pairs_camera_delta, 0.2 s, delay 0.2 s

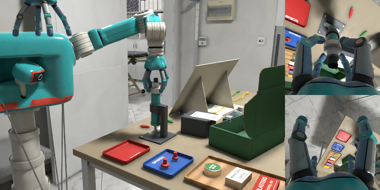R -281 -178 748, 0 97 23, 84 -13 53, 126, tips 0 -73 123, 72 0 123, 0 72 123, -72 0 123. L 51 -26 1018, 2 97 24, -55 -19 81, 48, tips 0 31 123, 31 0 123, 0 -31 123, -31 0 123. Camera 410, 0 -97 -23

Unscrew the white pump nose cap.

R: position x=+0 y=+0 z=+0 | L: position x=+1 y=+0 z=+0 rotation rx=+0.1 ry=+16.5 rz=+4.4 grip=+1 thumb thumb_x=+0 thumb_y=+0 thumb_z=+0 index index_x=-1 index_y=+0 index_z=+0 middle middle_x=+0 middle_y=+0 middle_z=+0 ring ring_x=+0 ring_y=+0 ring_z=+0
